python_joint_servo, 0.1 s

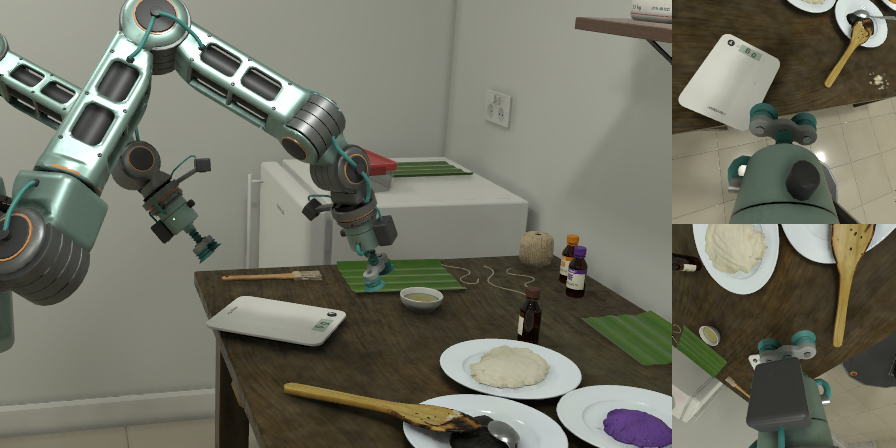R joints 140 -5 -56 111 -36 -17 65, 491 -526 183, 29 -26 -92, -95 -14 -26, 40. L joints 122 -5 70 97 28 -2 137, 468 -223 170, 24 -63 -74, -92 -39 4, 40. Torso joints 535. Camera -709 -1088 641, 85 45 -27, 48 -87 4
right.servo_j([2.450, -0.095, -0.981, 1.930, -0.627, -0.297, 1.126])
right.gripper.move(0.040)
left.servo_j([2.138, -0.086, 1.214, 1.701, 0.497, -0.028, 2.387])
left.gripper.move(0.040)
torso.move(0.535)

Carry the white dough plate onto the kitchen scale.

right.servo_j([2.357, -0.039, -0.970, 1.862, -0.608, -0.166, 1.003])
left.servo_j([2.031, -0.141, 1.178, 1.674, 0.376, 0.170, 2.310])
